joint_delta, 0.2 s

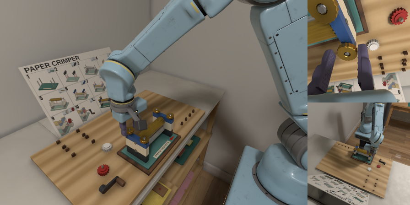R joints -29 29 -5 105 -11 53 14, 501 215 935, 1 0 -100, 8 100 0, 37. Torso joints 478. Camera 207 479 1277, 50 -69 -52, -81 -59 2

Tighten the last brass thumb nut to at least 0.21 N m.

R558490582518451489254500
